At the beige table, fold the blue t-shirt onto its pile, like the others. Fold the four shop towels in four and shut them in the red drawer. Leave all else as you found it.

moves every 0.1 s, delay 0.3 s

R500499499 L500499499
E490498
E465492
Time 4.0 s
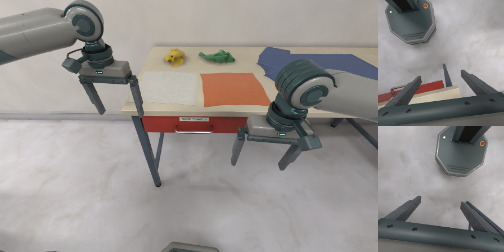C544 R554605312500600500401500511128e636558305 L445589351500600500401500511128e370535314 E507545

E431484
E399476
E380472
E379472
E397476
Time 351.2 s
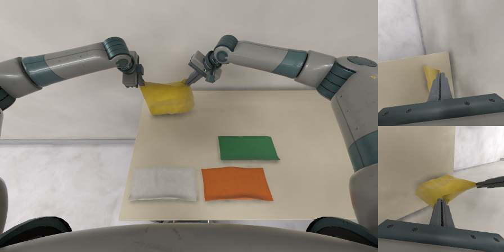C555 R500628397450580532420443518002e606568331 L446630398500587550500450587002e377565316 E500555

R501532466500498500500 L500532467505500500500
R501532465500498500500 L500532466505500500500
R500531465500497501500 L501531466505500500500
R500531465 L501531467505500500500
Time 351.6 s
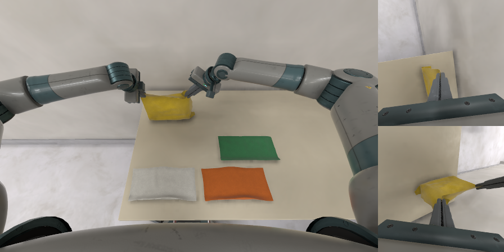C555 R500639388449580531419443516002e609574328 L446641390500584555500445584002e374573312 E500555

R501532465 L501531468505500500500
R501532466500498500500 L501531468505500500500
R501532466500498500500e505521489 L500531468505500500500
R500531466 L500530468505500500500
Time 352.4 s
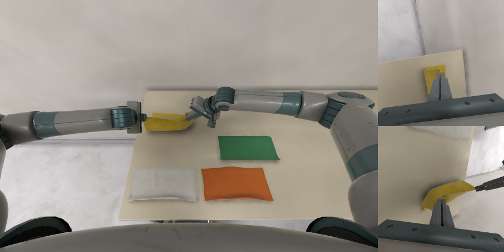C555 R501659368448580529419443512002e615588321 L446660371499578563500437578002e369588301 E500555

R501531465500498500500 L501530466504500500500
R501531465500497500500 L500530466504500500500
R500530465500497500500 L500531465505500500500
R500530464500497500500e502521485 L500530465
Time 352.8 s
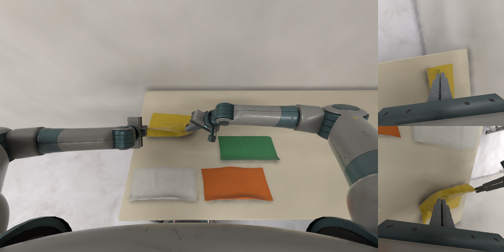C554 R501669358447580528419443511002e616595317 L446670361500574567500433574002e368595296 E500555

R500528463500497500500 L501528464504501500500
R500526463500496500500 L501525463
R500521464500496500500 L501522464e500516484
R500517467500496500500 L500517467
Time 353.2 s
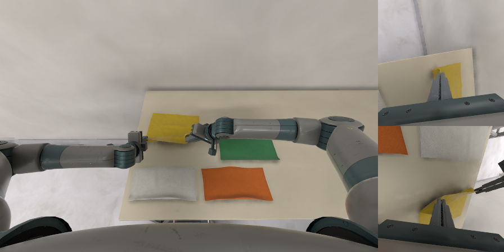C554 R501679348447580526418443508002e617603312 L446679351499572570500430572002e368603289 E500555

R501512473500496500500 L500512473
R501508479 L500508479
R501504487 L500504487
hold
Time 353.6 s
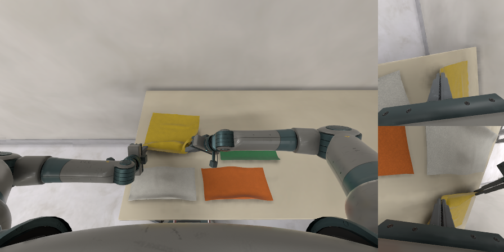C554 R501685337446581524418443505002e618608307 L446686341500570571500429570002e368608283 E500555

hold
hold
hold
hold
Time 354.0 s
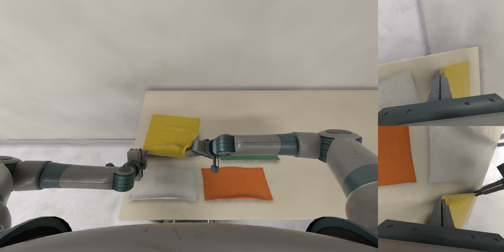C554 R501687333445581523418443504002e619610305 L446688337500570571500429570002e368610281 E500555

R501499499500501499510
R501500499499502497500
R502500498499504494500
R503501498498506492506
R506501497496507488500e482498514
R508501496495508485500e477496519
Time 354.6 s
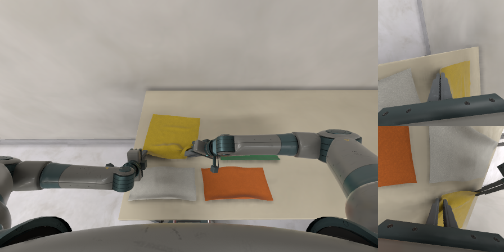C554 R501687333446581523417444504012e618611305 L446688337500570571500429570002e368610281 E500555

R511500496493508483500
R513500494492507481505
R516499494492507481500
R517499492492506483500
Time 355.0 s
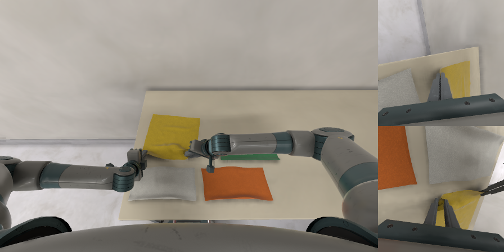C554 R502687333457587523412453512018e614611308 L446688337500570571500429570002e368610281 E500555

R519499492493506485500
R521499491493506488500
R523500490494506489500
R523500489495505491500 L501499499
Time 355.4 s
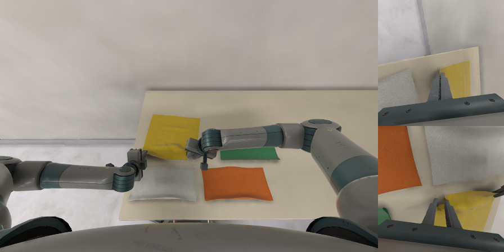C554 R507688331476595518407472522023e607609314 L446688337500570571500429570002e368610281 E500555

R523500489496505493500e503495502
R521500489497504495500
R518500491497503497500
R514500492498502498500 L501499499500499500510
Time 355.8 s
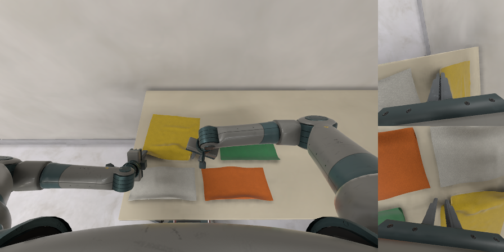C554 R513688329488598513405485529023e605608316 L446688337500570571500429570002e368610281 E500555

L501499499500499500507
L501499499500500500504
hold
hold
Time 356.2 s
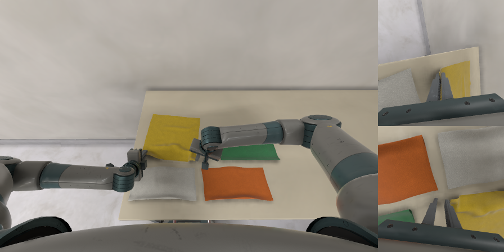C554 R519688326493599510406490533023e607606316 L446688337500570571500429570012e368610281 E500555

hold
R501499499 L500501498
R502498498500499500500 L500501494
R504497497500498500503 L499500489500500500505
R507495496500495499500 L499500482
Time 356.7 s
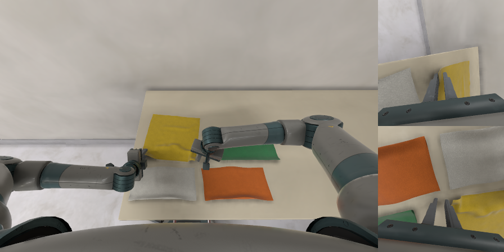C554 R520688325494599510406491533023e607606315 L447687337500570571500429570015e368610281 E500555

R509492495500492499500 L498500474499499500506
R510487495499487498500 L498499470498499500500
R511482497498483497503 L497499468496499500504
R511478501497479497500 L497497472495500500500e495496496
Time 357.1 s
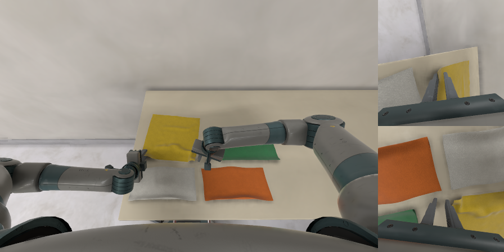C554 R521687325494599510405491531026e608606315 L446687335500569572500428569021e367611280 E500555

R510476503496477497503 L498495477494500500504e495493499
R507475505496475497500 L499491486493500500500
R505477505497475497500 L500488493492500500504
R503479506498474497500 L500484497490500500500
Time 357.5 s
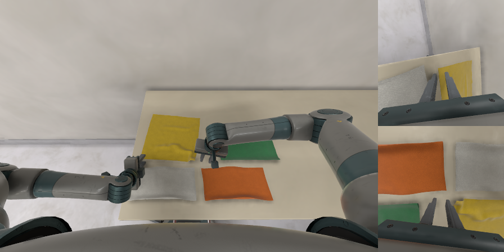C554 R524682325495600507401494513032e611601317 L446686327500572570500430572028e366611277 E500555

R502480507498475497505 L500481500489501500504
R501480509498475497500e494474515 L501477502487501500500
R501482510499475498500e494474514 L501475503486502500500
R501484510499477498500 L502473505485502500500
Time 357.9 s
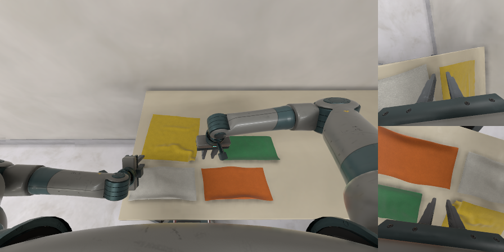C554 R526676326497600503401497487037e611593321 L445683324500578563499437578037e365608278 E500555

R501487509499479499500 L502475505486502501503
R501490507499484499500 L502478505488502501500
R501493505500488499503 L502483504491502500500
L502489502494501500500
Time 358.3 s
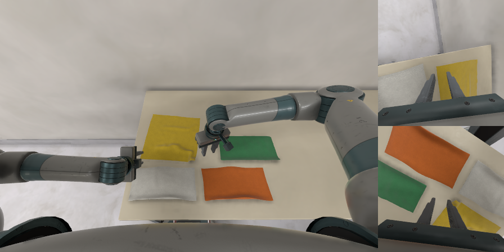C554 R526671329499600501408499462037e609585325 L446676325501586551501449586040e363601283 E500555

R501497501
R501498500500498500500 L501497499
hold
hold
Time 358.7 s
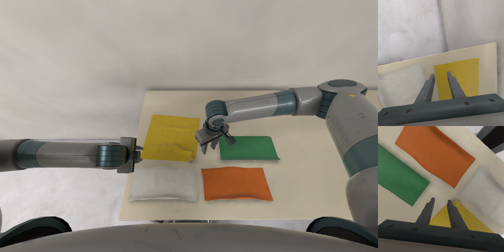C554 R526669331500600500413500450040e609582327 L446671327501590543502457590040e362595288 E500555

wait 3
R499500501500498500500 L501499502499500500500
R498500504500495500500 L501499506498501500503
R495500509500491500500 L502499512496501500500
R493499513500487500503 L503499518494502501503
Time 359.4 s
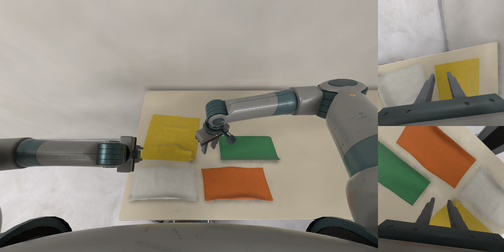C554 R526668331500600500414500449040e609581327 L446671327501591542502458591040e363595288 E500555

R490499518500482500500 L504499524492502501500
R488500521501479500504 L504499529490503501500
R487501524501476500500 L505499532489502501500
R487501524501475500500 L505498533488502501504e515484528
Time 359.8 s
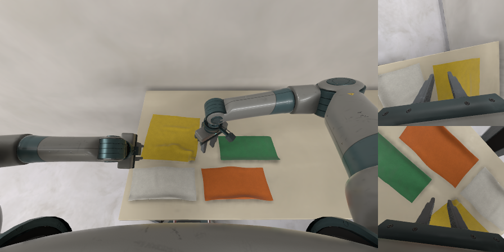C554 R525669333500600500417500445040e607581328 L446671329502592540503460592044e363593291 E500555

R487501525500475500500 L506498534489502501500e517485529
R487502525500475500504 L506498534489502500500
R487504525500475500500 L506500535489502500500
R487507525501475500500 L506503535489502500503
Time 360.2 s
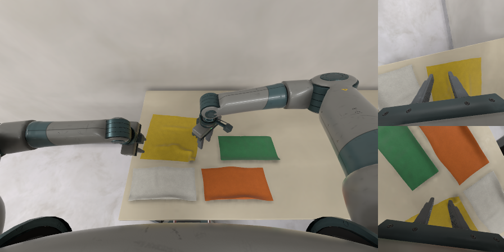C554 R521669340500600500433500425045e602579331 L447671339501596528506472596048e367590297 E500555

R487512525501475500500 L506508536489502501500
R488516524501475500500e478502506 L506513535489501501500
R489519522501477500500e478504505 L506515533490501501500
R491519520501480500503 L505516529491500501500
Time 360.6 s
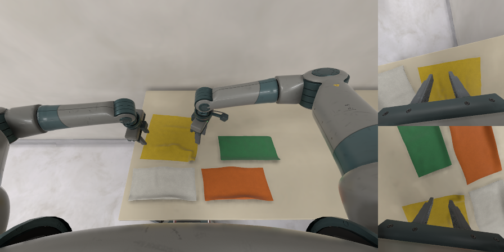C555 R517670348500600500456500410049e596577333 L449671350501599516508484598051e372586305 E500555

R492516515500484500500 L504514523493500501500
R495513511500488500500 L503511516
L503506509498500500500
hold
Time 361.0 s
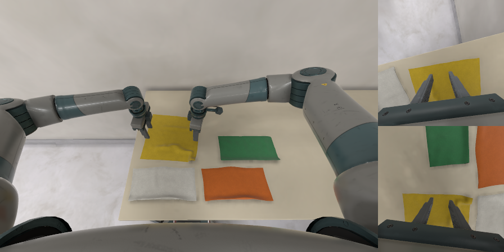C555 R513676355500600500479500402052e590578335 L450676360501600505510495599051e381586313 E500555

L501500501
hold
hold
hold
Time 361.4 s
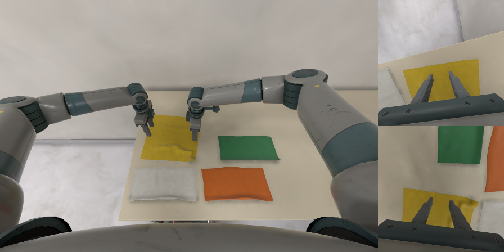C555 R511679358500600500489500401052e587579335 L451679364500600500510500600051e385588315 E500555

hold
R500504499 L500504499
R500510499 L500509499500501501500
R500519500 L499519499
R500525500 L499525499
R500526500 L498526498
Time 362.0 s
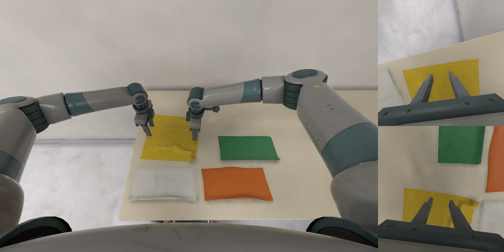C555 R511680359500600500490500401052e587580335 L451680365500600501510499600051e385588315 E500555

R500522499 L498521498500500500500
L499513499
R501507499
R501502499 L501502499
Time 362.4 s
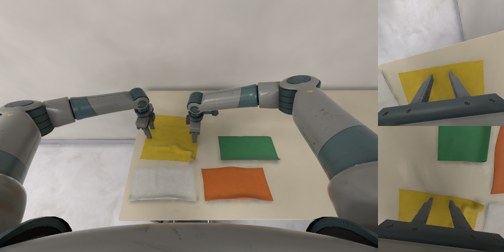C555 R511687359500600500490500401052e585584334 L450687365500600500511500599051e387591315 E500555

hold
hold
hold
R501500499
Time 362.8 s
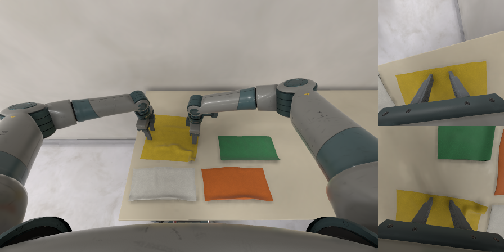C555 R511690359500600500490500401052e584586333 L450690365500600500510500599051e387593315 E500555

R501501499 L500501499
R501502499 L500502499
R501503499 L500503499
R500503499500500500493 L501503499500500500495
L501504499
R501503499 L501504499500500500497
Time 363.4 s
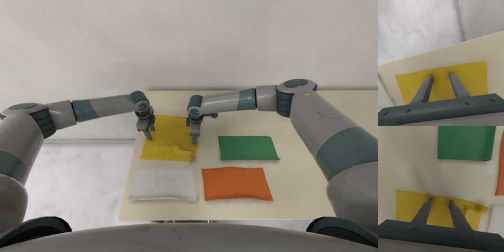C555 R511690359500600500489500401052e584587333 L450690365500600500510500599051e388593314 E500555

hold
L500503499
hold
R501502499500500501490 L500502499500500500493
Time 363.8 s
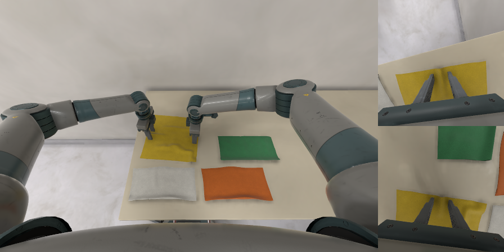C554 R511691359500600500489500401045e584587334 L450691365500600500510500599044e388594315 E500555

R501502499501500501490
hold
R501503499500500500503
R501503499500500500495 L500502498500500500493
R501502498500500500490
